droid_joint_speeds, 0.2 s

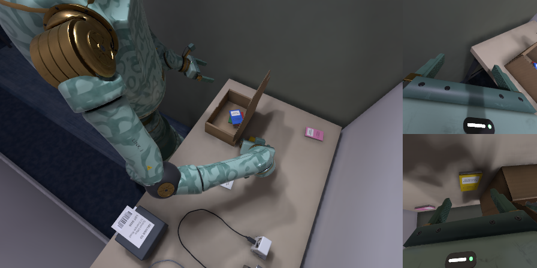R joints 21 33 -26 76 95 -70 -48, 481 -224 58, 27 62 -74, -92 39 0, 91. L joints -8 31 -52 114 -28 -78 -73, 336 183 71, 84 15 -53, 18 -98 1, 110. Torso joints 445. Base. Camera 227 -551 765, 5 49 -87, 99 -10 1

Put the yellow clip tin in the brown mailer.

[0.01, -0.03, -0.01, -0.04, -0.01, 0.01, -0.02, 0.17, 0.00, 0.00, 0.00, 0.00, 0.00, 0.00, 0.00, 0.00, 0.000, 0.000, 0.000, 0.00]
